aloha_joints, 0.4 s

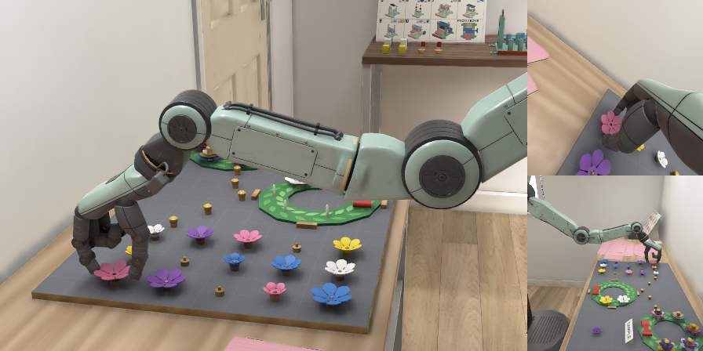R joints -1 48 57 -3 -67 4, 877 24 44, 3 0 -100, 100 -6 3, 29, tips 20 21 149, 20 87 150, 8 53 87, -14 49 78. Torso joints 544. Camera 461 947 550, 18 -92 -35, -98 -18 -3
[-0.017, 0.838, 1.003, -0.048, -1.169, 0.078, 0.26, 0.020, 0.021, 0.149, 0.020, 0.087, 0.150, 0.008, 0.053, 0.087, -0.014, 0.049, 0.078, 0.544]

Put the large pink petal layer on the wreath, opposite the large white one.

[-0.011, 0.826, 1.122, -0.065, -1.275, 0.101, 0.24, 0.019, 0.023, 0.149, 0.020, 0.086, 0.149, 0.008, 0.053, 0.087, -0.014, 0.049, 0.077, 0.544]
